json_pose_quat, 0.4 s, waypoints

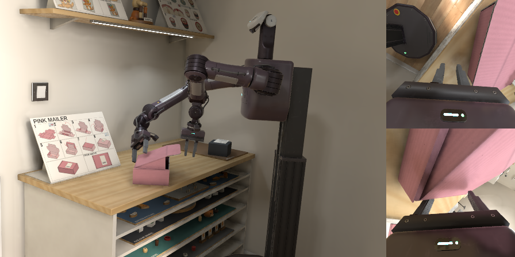R 615 -28 91, -7 76 -64, -58 49 65, 85. L 372 -17 117, 9 0 -100, 100 1 9, 28. Base. Camera 423 1802 569, -3 -98 -18, -100 2 7
{"right": {"position": [0.615, -0.028, 0.091], "rotation": [0.100, -0.290, 0.859, 0.411], "gripper": 0.085}, "left": {"position": [0.372, -0.017, 0.117], "rotation": [0.029, 0.703, 0.710, 0.031], "gripper": 0.028}, "base": [0.000, 0.000, 0.000]}

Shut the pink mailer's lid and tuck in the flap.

{"right": {"position": [0.613, -0.028, 0.090], "rotation": [0.098, -0.293, 0.857, 0.412]}, "left": {"position": [0.402, -0.019, 0.136], "rotation": [0.027, 0.700, 0.713, 0.029]}}
